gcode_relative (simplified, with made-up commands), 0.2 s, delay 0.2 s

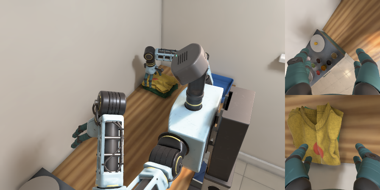R 443 -466 112, -2 -16 -99, 13 98 -17, 112, tips 19 -67 129, 19 64 130, -19 64 130, -19 -64 131. L 299 310 401, 42 3 -91, -75 -56 -37, 112, tips 19 66 131, 19 -66 131, -19 -66 131, -19 67 131. Base. Camera -82 653 987, 37 -68 -63, -89 -45 -4

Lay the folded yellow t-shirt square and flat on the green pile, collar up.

T1 G91 G1 X-9.5 Y-4.6 Z9.3 A1.0 B-0.2 C0.0 S111.3
